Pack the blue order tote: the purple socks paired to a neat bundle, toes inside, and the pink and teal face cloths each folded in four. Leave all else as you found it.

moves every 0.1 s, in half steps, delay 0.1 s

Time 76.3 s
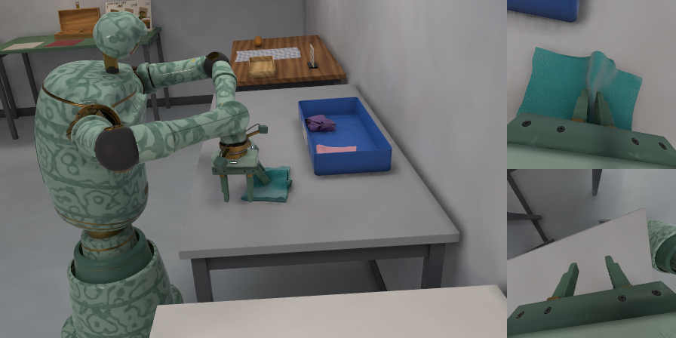C525 R487647524500600500400500509049e433587476 L505666592552585496493500400013e467591660

L498382530501498494500
L499382528501496494500
L501382528500496496500
L506384529500498496500
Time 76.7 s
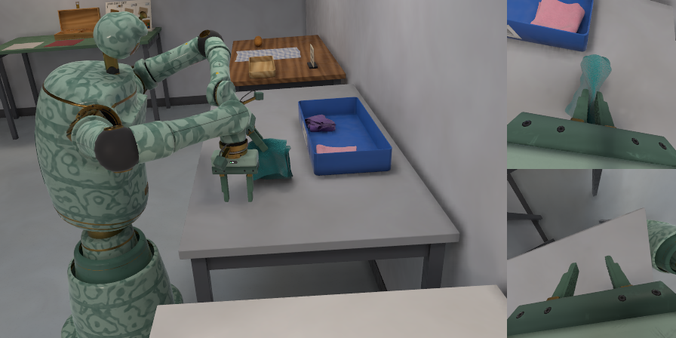C525 R487647524500600500400500509049e433587476 L505641598556583497495500400013e463575668

L516386534501498494500
L532394538501496492500
L547408540501496492500
L567430543501496494500
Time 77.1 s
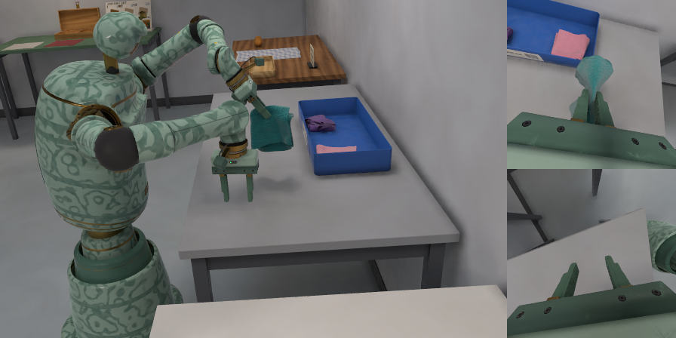C525 R487647524500600500400500509049e433587476 L510618606560580499497500400013e456563675

L583452543499496494500
L596472542499496492500
L602484541501496492500
L604494539501498492500
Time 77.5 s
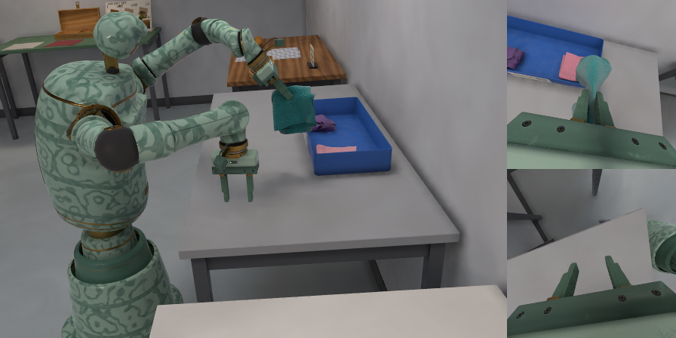C525 R487647524500600500400500509049e433587476 L529608615563578500500500400013e457566678

L604502537499498492500
L602508535499498492500
L599512534
L591522531501498494500
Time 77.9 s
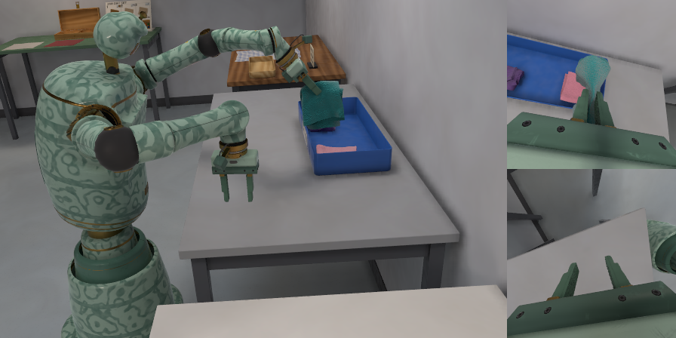C525 R487647524500600500400500509049e433587476 L552609623565576501501500400013e462575674

L579534528500496496500
L554556523500498502500
L526574519499498506500
L507582523501500508500e506536499
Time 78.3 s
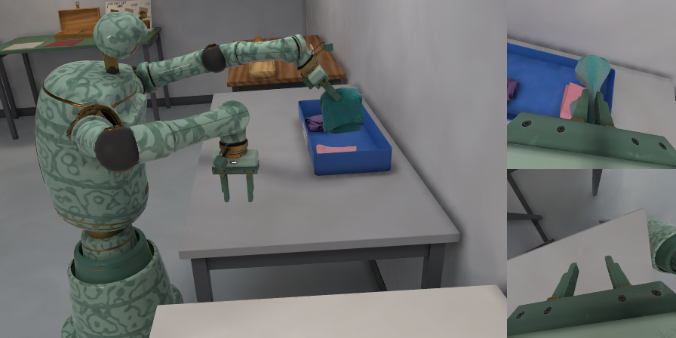C525 R487647524500600500400500509049e433587476 L566619629564577501502500400013e466585662

L498580534501500510500
L494568550499500512500
L492558564498500514500
L493546574501498512500
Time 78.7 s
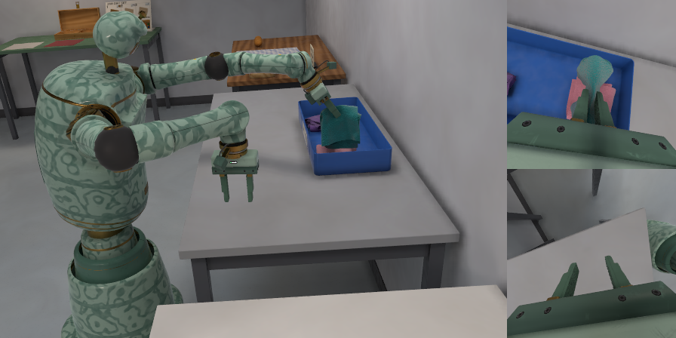C525 R487647524500600500400500509049e433586476 L566635638558582501502500400013e467593665

L492538578501498508500
L492534580499500506500
L494532580500500504500
L494534578
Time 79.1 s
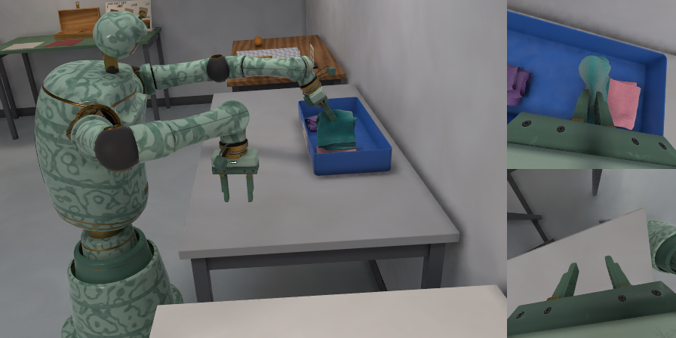C525 R487647524500600500400500509049e433587476 L565644655553585501502500400013e467598675

L495534572500500502500e491512541
L494534568
L494532564
L495536558
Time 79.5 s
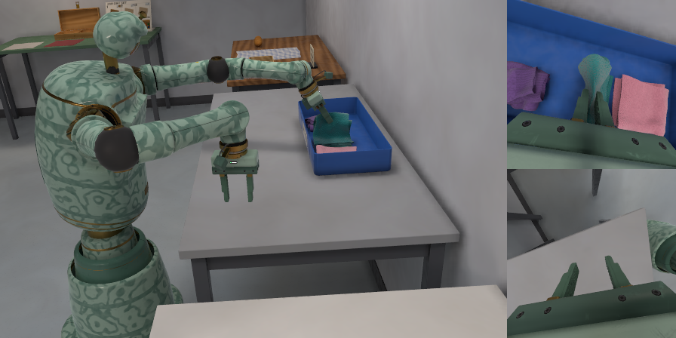C525 R487647524500600500400500509049e433587476 L564652670552586501502500400013e465601685

L495538554
L496540546
L497540540
L498542536
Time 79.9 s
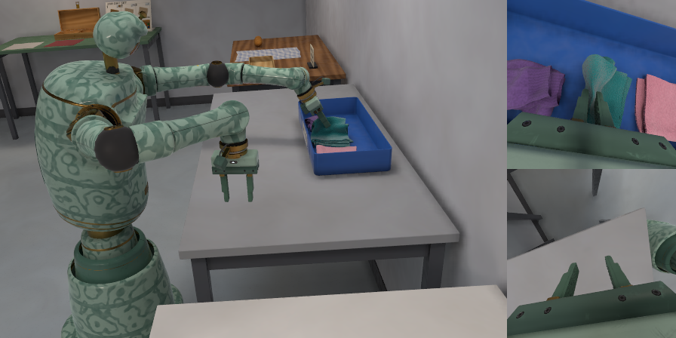C525 R487647524500600500400500509049e433587476 L564660681551586501502500400013e463606689

L496542532
L498524520
L499508508
L498500502502498500500
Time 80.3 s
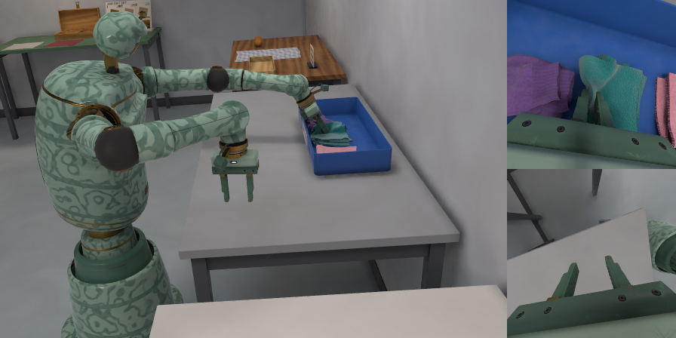C525 R487647524500600500400500509049e433587476 L563667687552586501502499400012e463611690

hold
L500500500
hold
hold
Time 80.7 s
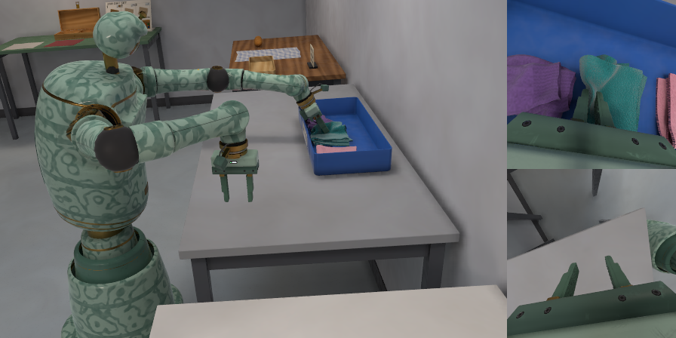C525 R487647524500600500400500509049e433587476 L563667687552586501503500400012e463611690

L499476488
L501452476
L502438470
L500438468
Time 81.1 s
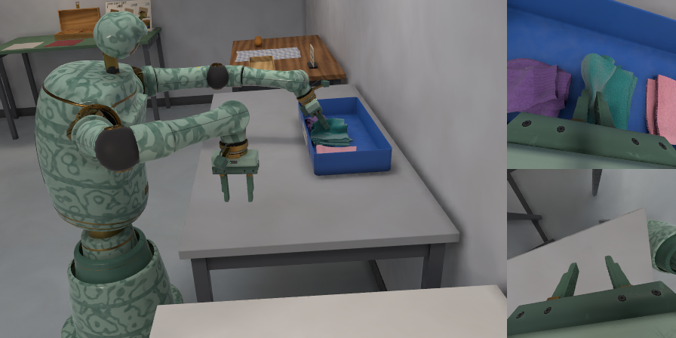C525 R487647524500600500400500509049e433587476 L564661684552586502503500400012e463608690

L500438464e503462490
L501438458
L502436450
L503436446
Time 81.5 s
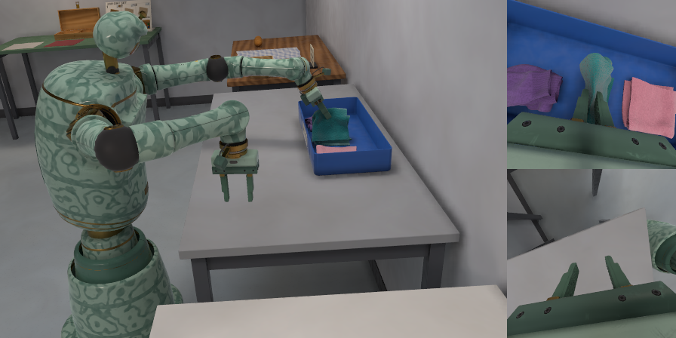C525 R487647524500600500400500509049e433587476 L564648675552586502503500400012e464601688

L503436444
L503440442500500498500
L504444436500500496500
L505448430499500494500
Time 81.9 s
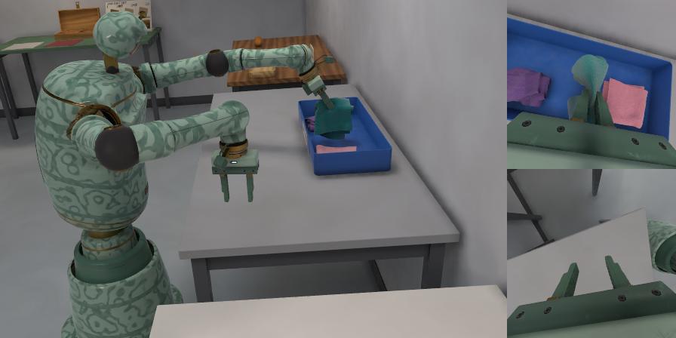C525 R487647524500600500400500509049e433587476 L565635663552585502503500400012e465594681

L503454426499500492500
L503460424501500490500
L504466420501500490500e500482454
L504470418499500488500e502480452
